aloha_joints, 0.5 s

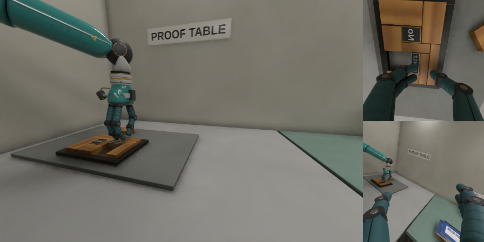R joints 17 62 36 131 116 -57 59, 355 -231 1268, 52 85 -7, 82 -47 33, 126, tips 0 -75 146, 12 74 147, -12 74 147. L joints 80 108 -87 110 -76 73 48, 328 485 959, -5 -3 -100, 86 52 -5, 25, tips 0 22 146, 12 -21 147, -12 -20 147. Torso joints 486. Base. Head 46 13. Camera 173 67 1095, 68 70 -23, 72 -70 0
[1.397, 1.887, -1.523, 1.925, -1.321, 1.276, 0.832, 0.20, 0.000, 0.022, 0.146, 0.012, -0.021, 0.147, -0.012, -0.020, 0.147, 0.290, 1.081, 0.622, 2.291, 2.022, -1.001, 1.028, 1.00, 0.000, -0.075, 0.146, 0.012, 0.074, 0.147, -0.012, 0.074, 0.147, 0.486, 0.000, 0.000, 0.000, 0.801, 0.234]

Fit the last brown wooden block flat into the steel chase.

[1.408, 1.903, -1.505, 1.932, -1.332, 1.292, 0.880, 0.36, 0.000, 0.035, 0.145, 0.012, -0.034, 0.146, -0.012, -0.034, 0.147, 0.290, 1.080, 0.622, 2.291, 2.023, -1.001, 1.028, 1.00, 0.000, -0.075, 0.146, 0.012, 0.074, 0.147, -0.012, 0.074, 0.147, 0.486, 0.000, 0.000, 0.000, 0.801, 0.234]
